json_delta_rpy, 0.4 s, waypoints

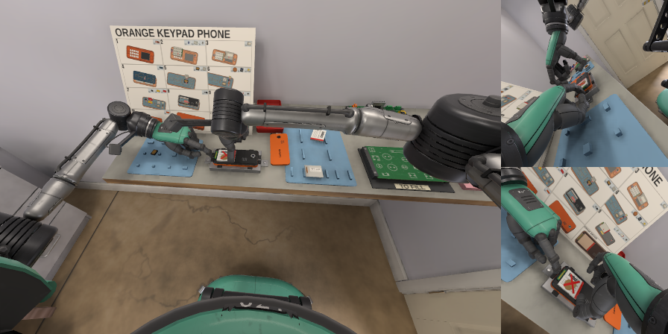R 474 98 49, -1 -1 -100, 99 15 -1, 29, tips 16 16 107, 16 77 108, 6 44 74, -10 40 66, -21 39 60. L 484 213 -5, 2 -42 -91, 1 91 -42, 0, tips 33 -78 94, 29 -108 119, 6 -40 64, -10 -38 59, -22 -37 55. Base. Head 5 46. Camera 133 10 431, 59 6 -80, 8 -100 -1

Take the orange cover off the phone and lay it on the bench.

{"right": {"position": {"x": -3.3, "y": 10.6, "z": -14.0}, "rotation": {"roll": 0.5, "pitch": -0.6, "yaw": -7.1}, "grip": 0.30, "thumb": {"thumb_x": -0.2, "thumb_y": -0.6, "thumb_z": -0.7}, "index": {"index_x": -0.2, "index_y": -0.4, "index_z": 0.0}, "middle": {"middle_x": 0.0, "middle_y": 0.1, "middle_z": 0.0}, "ring": {"ring_x": 0.0, "ring_y": 0.0, "ring_z": -0.1}, "little": {"little_x": 0.2, "little_y": 0.0, "little_z": 0.1}}, "left": {"position": {"x": 0.9, "y": -8.8, "z": -3.0}, "rotation": {"roll": 0.8, "pitch": 0.1, "yaw": 0.2}, "thumb": {"thumb_x": 0.2, "thumb_y": -0.6, "thumb_z": 0.3}, "index": {"index_x": 0.0, "index_y": -15.0, "index_z": -4.2}, "middle": {"middle_x": -0.2, "middle_y": -0.3, "middle_z": 0.3}, "ring": {"ring_x": -0.2, "ring_y": -0.2, "ring_z": 0.1}, "little": {"little_x": 0.6, "little_y": -0.2, "little_z": 0.1}}, "base": {"forward": 0.0, "left": -0.1, "turn_left": 0.0}}
